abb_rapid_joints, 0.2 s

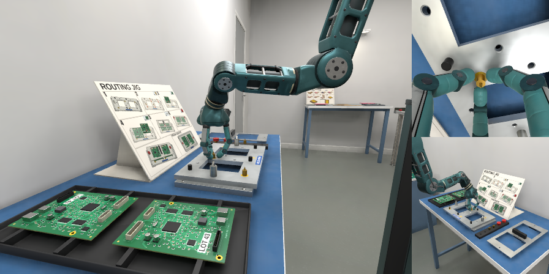R joints -23 7 89 -36 -76 -116, 447 87 41, 0 0 -100, -78 63 0, 18, tips 0 -17 152, 15 9 152, -15 9 152. Torso joints 833. Base. Camera 188 687 232, 42 -88 -21, -90 -43 -2
MoveAbsJ [-22.8,6.6,88.6,-35.6,-76.3,-115.6], vmax, fine, tool0;
g_MoveTo 18.0;
Set_thumb [0.0,-17.2,151.6];
Set_index [15.1,8.7,151.5];
Set_middle [-15.0,8.7,151.7];
Set_torso [833.0];
Set_base [0.0,0.0,0.0];

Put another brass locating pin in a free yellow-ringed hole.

MoveAbsJ [-22.8,6.7,88.5,-35.6,-76.3,-115.6], vmax, fine, tool0;
g_MoveTo 25.6;
Set_thumb [0.0,-21.4,152.6];
Set_index [17.4,10.3,152.6];
Set_middle [-18.1,10.5,152.2];
Set_base [0.2,0.0,0.0];
